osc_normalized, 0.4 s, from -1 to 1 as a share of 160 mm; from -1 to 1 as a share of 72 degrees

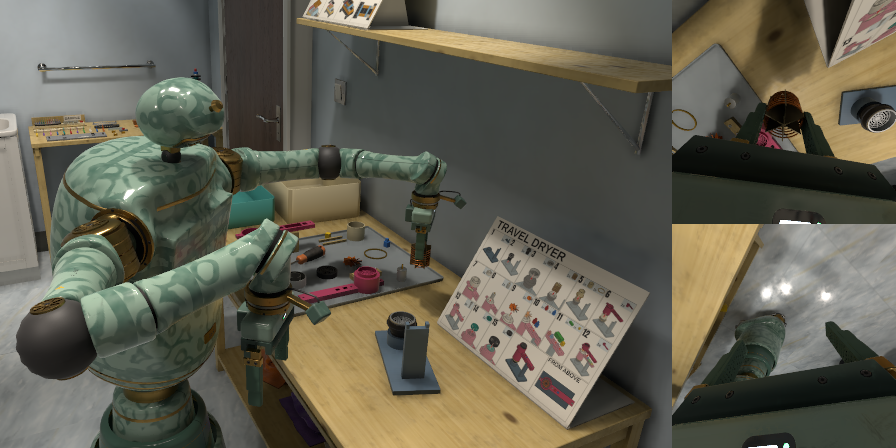R 397 -300 217, 0 0 -100, 0 -100 0, 110. L 564 376 155, 0 0 -100, -2 -100 0, 49. Base. Camera 664 -1049 792, -20 90 -38, 97 23 3

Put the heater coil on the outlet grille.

[0.000, 0.000, 0.000, 0.000, 0.000, 0.000, -1.00, -0.029, -0.593, 0.017, 0.005, 0.000, 0.014, 0.22, 0.000, 0.000, 0.000]
